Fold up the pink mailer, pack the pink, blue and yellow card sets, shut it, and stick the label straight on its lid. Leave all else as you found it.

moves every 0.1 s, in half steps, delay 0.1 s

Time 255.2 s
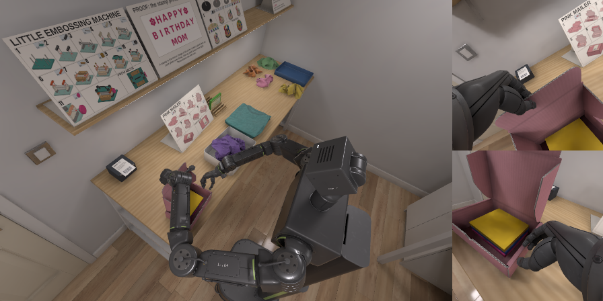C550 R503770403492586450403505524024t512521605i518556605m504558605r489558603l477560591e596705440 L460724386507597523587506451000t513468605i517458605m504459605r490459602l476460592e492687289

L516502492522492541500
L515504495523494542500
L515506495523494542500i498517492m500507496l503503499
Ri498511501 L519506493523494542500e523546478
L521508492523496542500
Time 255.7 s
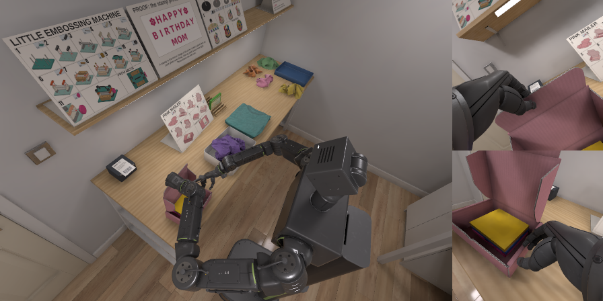C550 R503770403492586450403505524024t512521605i518557605m504558605r489558603l477560591e596705440 L462724384474588539581542459000t513469605i518458605m505459605r490459602l476459592e495696282

L522510491523496542500
Ri499511501 L522512491523496542500
L522514491523496542500
Ri499511502 L522516491522498545500e533548491
Ri499511502 L522516491522498545500e532542493
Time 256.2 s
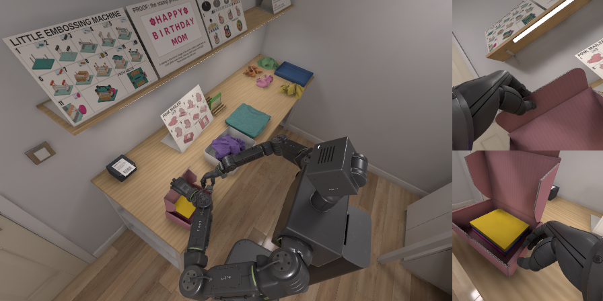C550 R503770403492586450403505524024t512521605i518557605m504558605r489558603l477560591e596705440 L466725382451571550566568469000t513469605i518458605m505459605r490459602l476458593e501707277

L522520491522498545500e532540498
L521522492522500545500e530538503
Ri499512502 L521526492522502545500e528534507
L519528493520502546500t502474488i498513494m499506497r501504498l502503499e524528513
L519536493515504544500t500491497i499504498m500502499r500501499l501501500
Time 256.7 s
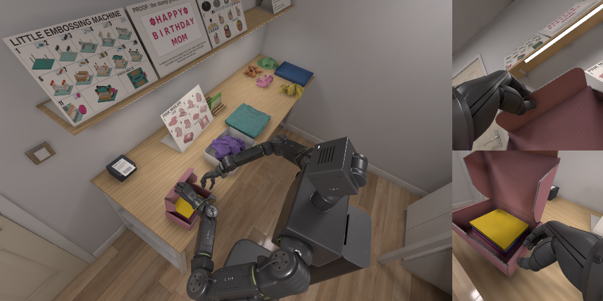C550 R503770403492586450403505524024t512521605i518557605m504558605r489558603l477560591e596705440 L470728380432543559540590480000t513469605i518458605m505459605r490459602l476458593e507714276

L517542494509504542500t500501500i499500500m501500500r500499500l500499500
L513542496505504529500t500502500i500499500m501499499
L510540497t500504500m500499499r500499500l500498500
L506534499500500504500t500504500i500500499m500499499r500498499l500498500
L505532497i500497500l500496500
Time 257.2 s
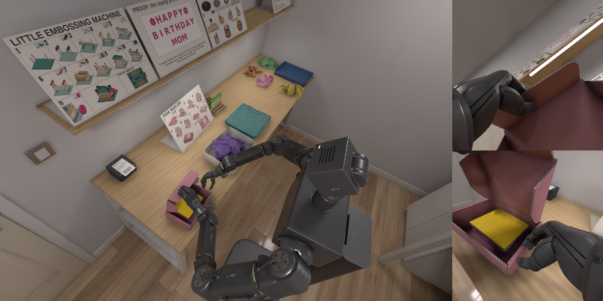C550 R503770403492586450403505524025t512521605i518558605m504558605r489558603l477560591e596705440 L474734379426520564514598486003t513471604i518455606m505455606r489456603l477456593e511718279

Ri498511502 L501530497t500507500i500490498m500492500r500491499l500489499
L497530499497500495500i500488498m499490499r500492499l500488499
L495528503497500493500t500503500i500490495m498491498r501492499
L493526503t499499500m498497498r501495499l500497500
L488526503495500494500t499501500i499497498m498498499r501496499l500497500
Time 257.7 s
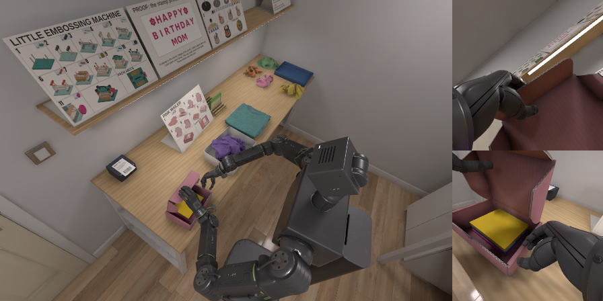C550 R503770403492586450403505524024t512521605i518558606m504558605r489558603l477560591e596705440 L476739378426521564516598486025t513477604i518439604m504440605r489441602l477442592e513720279

Ri498511501 L485526505495500494500i499500499m498501499
L481526507497498493500i499503499m499503499r500501499l501500499
L479524508497498493500t500498500i500497501m500500499r500498500l501499499
Ri499510500 L479522508496498491500t501491498i500502502m501502500r500500501l500499500
L478520509496500491500t502484495i500507501m501506499r500501500l500500501
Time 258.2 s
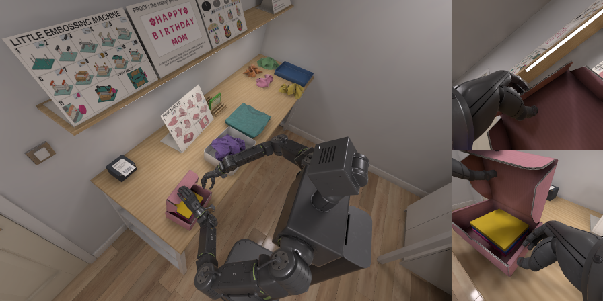C550 R503770403492586450403505524025t512521605i518558606m504558605r489558603l477560591e596705440 L473742379426525563519597484031t512477604i517434604m503433605r489434602l477438591e513720281

L478518509497500493500t501493498i500505501m501507500r500501500l500501500
L479518508497500493500t500500501m500507499
L485516505t499504502
Lm500508499r500501500
Lr500501500
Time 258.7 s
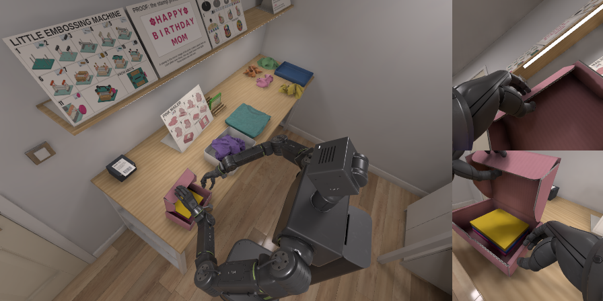C550 R503770403492586450403505524025t512521605i518558605m504558605r489558603l477560591e596705439 L470744381427528563522596482024t513469603i517435605m503430606r489431602l477439591e513720283

Ri498509502
hold
L499506498497500495500
L521490488492498484500t500504501i500503500r500502500l500499500
L544470477487498473500t500510501i500502500m500508499r500504500l500497500
L558454468483500464500t500514501m500506499r500504500l500496500
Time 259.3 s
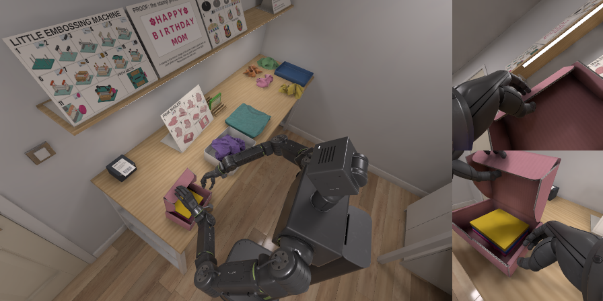C550 R503770403492586450403505524024t512521605i518558605m504558605r489558603l477560591e596705440 L471744380428531562525595481025t513470603i517435606m503431606r489432602l477439591e513720281

L556448469478502459500r500504500
L537448476477504458500t500510501i501498500m500499500r500498500l500495500
L515450486478508459500t500506500
L498454492478510459500i500498500
L489456496478510459500r500499500e453440485
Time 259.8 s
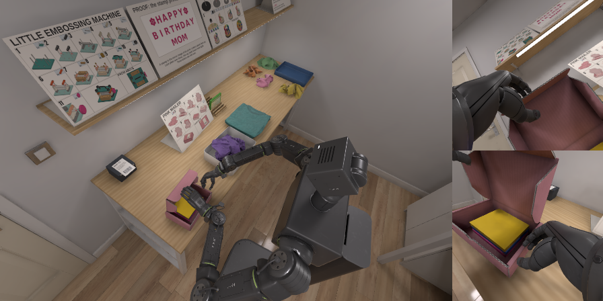C550 R503770403492586450403505524024t512521605i517557605m504558605r489558603l477560591e596705440 L481736374440557557548582469038t513486605i518435606m503435605r489434602l477433592e511716267

L486456498478512459500
Ri499511502 L485456496478512459500
L483458497478512459500
L479462501477510458500
L463472511477506458500
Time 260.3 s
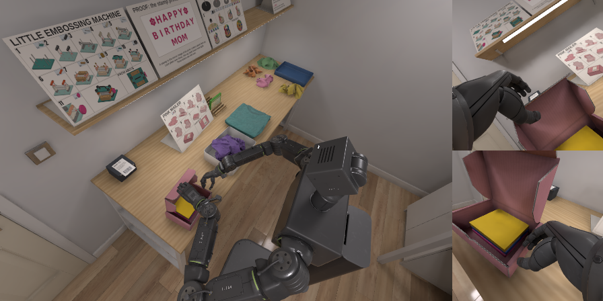C550 R503770403492586450403505524024t512521605i518557605m504558605r489558603l477560591e596705440 L479726373468581548567556451042t513488604i517434606m503434606r489433602l477431592e501703265

L447482523479504457500
Ri499512501 L433488532479502457500
L427492537479500457500e468438562
L425494538479500457500
L429496537480500459500
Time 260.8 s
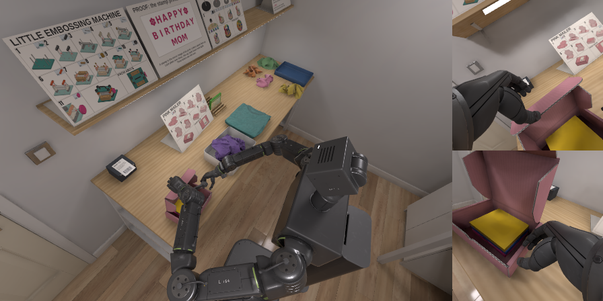C550 R503770403492586450403505524024t512521605i518557605m504558605r489558603l477560591e596705440 L471723377495593536578527443042t513488604i517434606m503434606r489433602l477431592e493689273

L443502530482500462500
L460510519485500469500
L480512510490500480500
Ri498513501
hold
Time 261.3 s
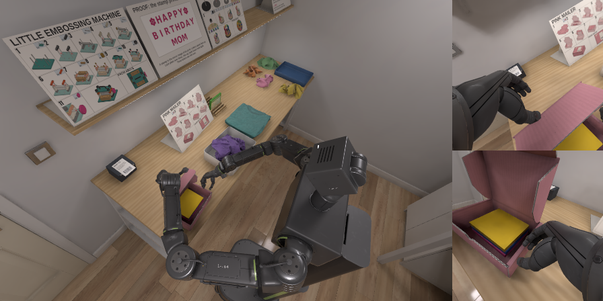C550 R503770403492586450403505524024t512521605i518557605m504558605r489558603l477560591e596705440 L459723383523595522581495441042t513488604i517434606m503434606r489433602l477431592e490682287

L500500500
hold
Ri498512502
hold
L500502500
L500504500
hold
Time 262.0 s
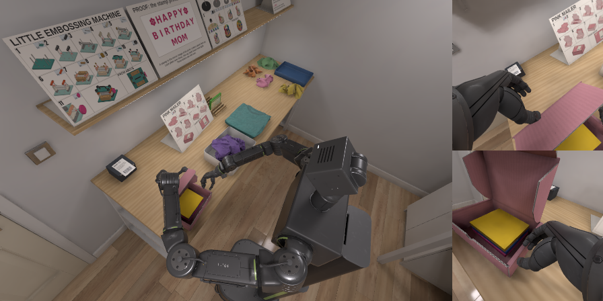C550 R503770403492586450403505524024t512521605i518558605m504558605r489558603l477560591e596705440 L458724383524595522581494441042t513488604i517434606m503434606r489433602l477431592e490682288

L498502501
hold
Ri498513502
hold
L508508494499498498500
L523524487499498494500
L535534481497500490500
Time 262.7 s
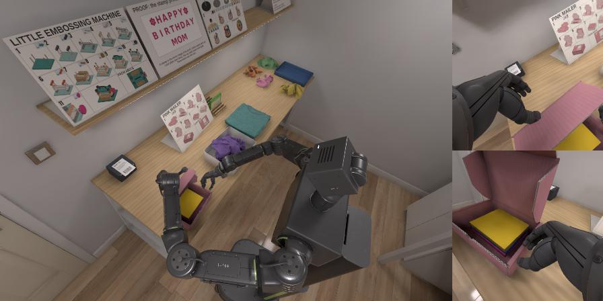C550 R503770403492586450403505524024t512521605i518557605m504558605r489558603l477560591e596705440 L459725383524595522581493442042t513488604i517434606m503434606r489433602l477431592e491682288

L538536477
L544534477497500493500
L553536472497500493500e504514467
L561542470498500496500e506516462
L565550469502500504500
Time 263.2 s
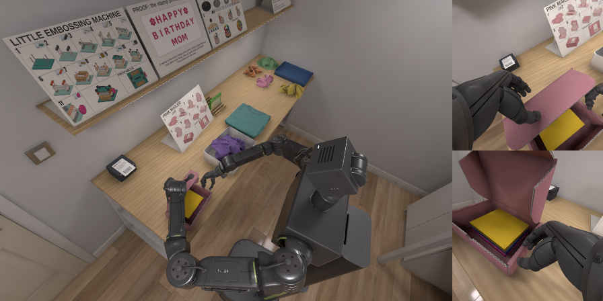C550 R503770403492586450403505524024t512521605i518557605m504558605r489558603l477560591e596705440 L469732378529593520581488442041t513488604i517434606m503434606r489433602l477431592e491686282

L559554471507500514500t499500500r500501500
L551556473512500525500
L541552478516500532500t499497500i500502500m500501500r500505500l500505500
L531546485518500538500t500491499i500505499m500503499r500506500l500506500
L520540490520500541500
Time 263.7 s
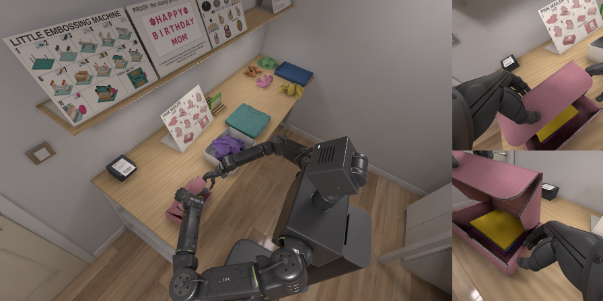C550 R503770403492586450403505524024t512521605i518558606m504558605r489558603l477560591e596705440 L480743372514595527581504442042t513488604i518434606m503433605r489435602l477434592e495694272

L513536494521502543500t500491499r500502500
L511536495523502542500i500503500m500502500r500502500l500502500
L513538496523500542500e545562478
Ri499513501 L518544496521500543500t499494499i500503500m500502500l500502500e553566481
L524548495521500543500t499496500r500502500e561570484
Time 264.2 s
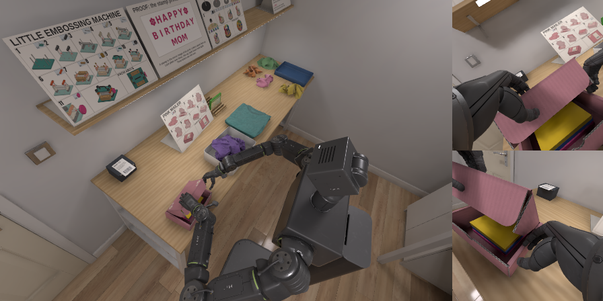C550 R503770403492586450403505524024t512521605i517558606m504558605r489558603l477560591e596705440 L483750371485590542574538445033t514483604i518438605m503437605r489439602l477439591e503706266

L531556490521500543500t500498500i500501500e572572483
L533564486520500541500t501500500l500501500e577572485
Ri499512501 L535570485519500540500e574564493
L532572487516500534500t500499500r500499500l500499500e565554502
L524558491509500518500t500499500i500499500m500499500r500498500l500498500
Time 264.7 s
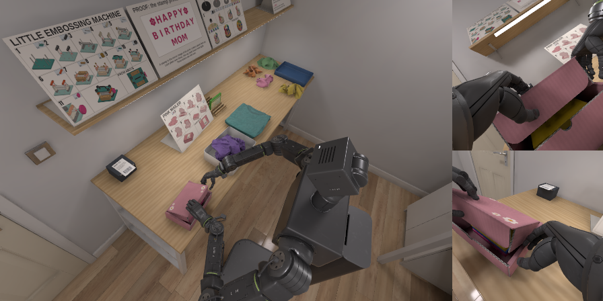C550 R503770403492586450403505524025t512521605i518558605m504558605r489558603l477560591e596705440 L489759369461576553560564452033t513484604i518438605m503438605r489440602l477440592e517720262

L513536496497500495500t500500499i500498500m500498500r500498500l500497500
L505514497488500475500t500500499i500498500m500498500r500498500
L500502500483500464500t500499500
L502498499480500459500i500499500m500499500r500499500l500498500
L504500498480500459500m500499500
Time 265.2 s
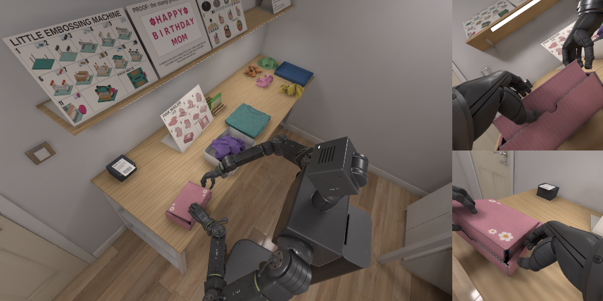C550 R503770403492586450403505524025t512521605i518558605m504558605r489558603l477560591e596705440 L492766367467580550564558450038t512485604i518435605m503435605r489436603l477437592e521723262

L509506496481500460500
Ri499512502 L511512495484502468500
L513520494489500477500t500501500r501502499
L516530492493500486500r501503499
L514536493496500491500m500501500r501504499e504504503
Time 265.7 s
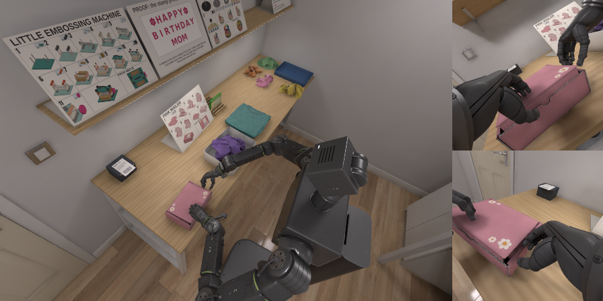C550 R503770403492586450403505524024t512521605i518557605m504558605r489558603l477560591e596705440 L495769366487591541575535445039t512485604i518434605m503434605r489434602l477435592e515718262

Ri498512501 L511536495497500493500r500504500e503504505
L504528498497500493500
hold
Lr499504501
hold
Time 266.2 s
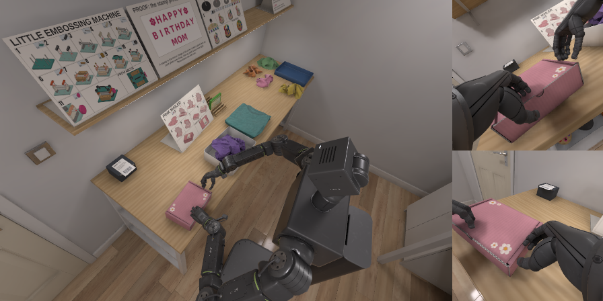C550 R504770403492586450403505524025t512521605i518559605m504558605r489558603l477560591e596705439 L497773365490592539577532444040t512486604i518434605m503433605r490434601l477435592e515719263

Lm500502500r499506501
Ri499510501 Lm500503500
hold
Ri499509502 Lr499507501
hold
Lm500503499
Lr499508501
Ri499509501
R499500498 L495496498498500496500t500496500i500505500m500504501r500507500l500505500
R502468499501500493500 L488456499500500500500r500506500
R506434504505500497500i499508500 L477420489502500504500t500496500m500504501
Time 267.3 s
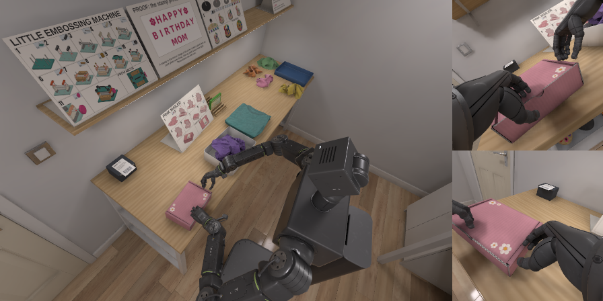C550 R504770403492586450403505524025t512521605i518559606m504558605r489558603l477560591e596705440 L497772365490592539576532444036t512485604i518436605m503437604r489434603l477437592e515719263

R515406508514502506500i500499499e530460530 L473394466503500505500t500497500i500504500m500504500r500503500e468446456
R528398513522504514500i501493499 L470390443502498508500t500497500e470436441
R533398513525506519500i501492499 L472394432500498509500i500501500m500501500e475430434
R532400516526506521500 L466398430499496507500t501490498i500505499m500503499e481428434
R530404517527506520500 L463400431499496507500t500500501i500500501m501500500e486426434
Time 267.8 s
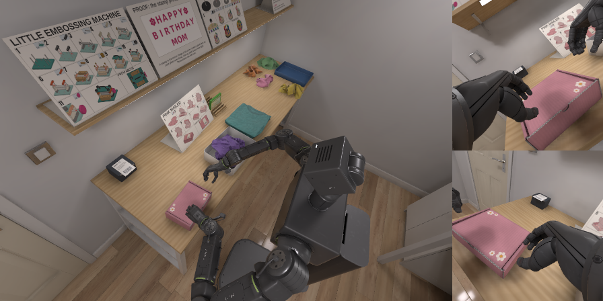C550 R507753406487591460404498527026t512521605i518560606m504558605r489558603l477560591e603698445 L491753358485591539575536445025t512480604i518442605m503442605r489442603l477440592e509708253

R528404517527504520500 L461400432499498507500t501495499i500503499m500502499
R530404517527504520500 L463400431499498507500t500504501i500499500m500499500
R530404517526504521500 L466398430499498507500i500499500
R533404517526506521500 L466398430499496507500m500498501
R531404518528506522500 L466400430497496508500m500499501
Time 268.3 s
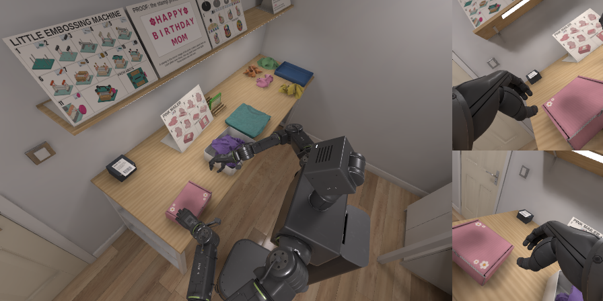C550 R512732411471594480407477528025t512521605i518558605m504558605r489558603l477560591e613691449 L482731343480590538575539446022t513478604i518443605m503443604r489442603l477440592e508692238

R531404518528506522500 L464400431497496508500
R525422515522504518500 L470418443499498507500
R515454508 L484450466
R508482503506500504500
hold
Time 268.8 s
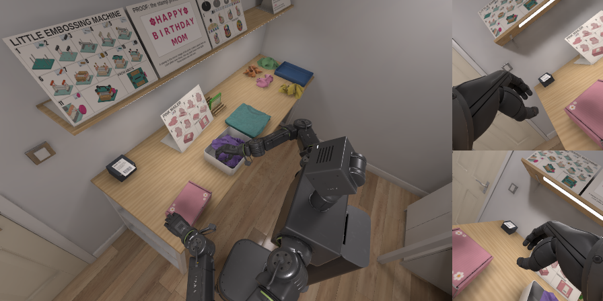C550 R517715414458591497412461526025t512521605i518558605m504558605r489558603l477560591e620683450 L476713330475590536574542447024t513479604i518443605m503442605r489442603l477440592e513677226

L500500500
hold
hold
hold
L505498497
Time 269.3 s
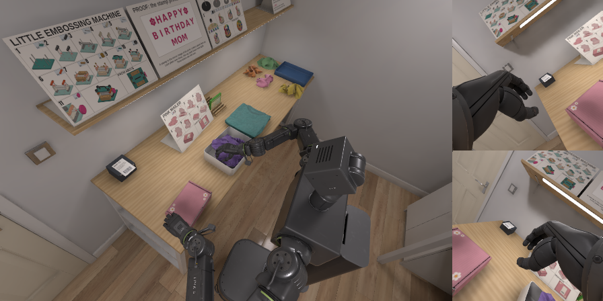C550 R517714415458591498412460526025t512521605i518558605m504558605r489558603l477560591e621683450 L475712329475590536574542447024t513479604i518443605m503442605r489442603l477440592e514676226

hold
hold
R502500499
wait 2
B501500497
B505500488
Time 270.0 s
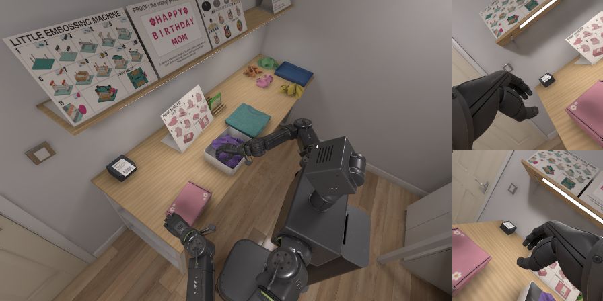C550 R517714415458591498412460526025t512521605i518558605m504558605r489558603l477560591e621683450 L476711329475590536574542447024t513479604i518443605m503442605r489442603l477440592e514676226

L502500499 B511499474
B518499460
B523499448
B527498438
B530497431
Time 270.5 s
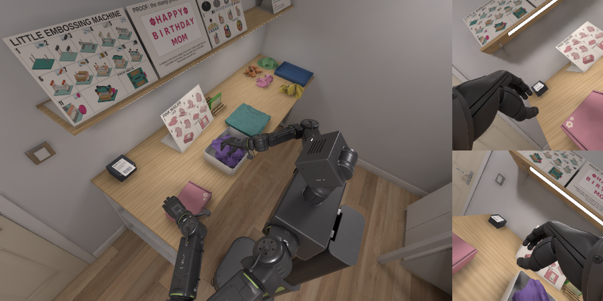C550 R523713427458591503416459535025t512521605i518558605m504558605r489558603l477560591e629683451 L471711347479590539567542439024t513479604i518443605m503442605r489442603l477440592e497676240

B531497427
B531497427
B530498430
B528498436
B524498445
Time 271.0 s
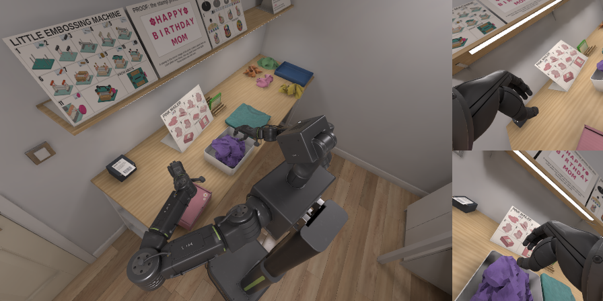C550 R541714457461591515429460558025t512521605i518558605m504558605r489558603l477560591e649683449 L469712394491590543547542422024t513479604i518443605m503442605r489442603l477440592e466676280

B519498456
B513499470
B506500484
hold
hold
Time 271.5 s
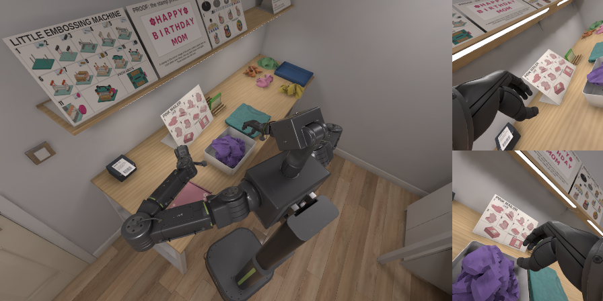C550 R552714467463591519437460566025t512521605i518558605m504558605r489558603l477560591e659683446 L473712414496590544537542417024t513479604i518443605m503442605r489442603l477440592e454676305

hold
hold
hold
hold
hold
